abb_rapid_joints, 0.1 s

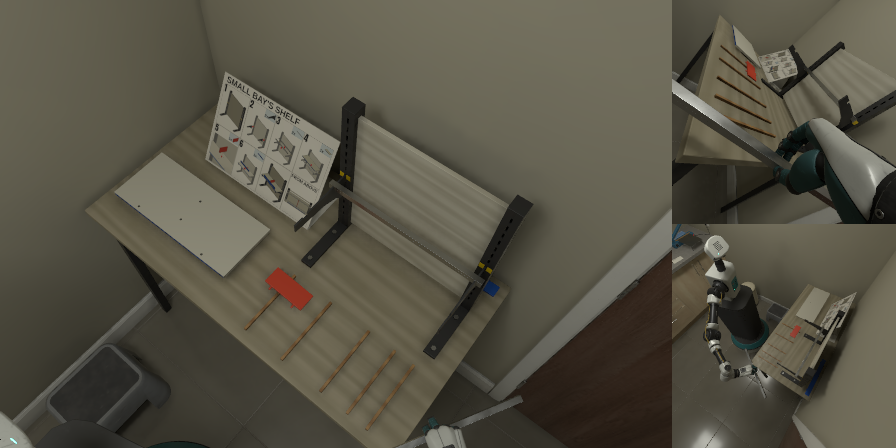R joints 29 67 49 116 -76 -90, 464 -616 84, 41 12 -90, 65 66 38, 10, tips 14 34 124, 23 58 125, 7 59 125, -10 43 56, -22 42 51. Torso joints 278. Base. Camera 150 -489 1410, 48 19 -86, 40 -92 2
MoveAbsJ [28.7,66.6,49.3,115.8,-75.7,-90.3], vmax, fine, tool0;
g_MoveTo 9.9;
Set_thumb [14.3,33.9,124.0];
Set_index [23.1,58.3,125.4];
Set_middle [6.5,59.2,124.8];
Set_ring [-10.1,43.0,55.9];
Set_little [-22.1,42.3,50.9];
Set_torso [277.7];
Set_base [0.0,0.0,0.0];

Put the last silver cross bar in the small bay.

MoveAbsJ [30.5,62.9,46.7,122.7,-69.3,-92.8], vmax, fine, tool0;
g_MoveTo 0.0;
Set_thumb [17.2,53.1,117.0];
Set_index [21.3,47.5,121.4];
Set_middle [5.4,49.9,120.9];
Set_ring [-10.2,43.2,55.8];
Set_little [-21.7,42.3,50.7];
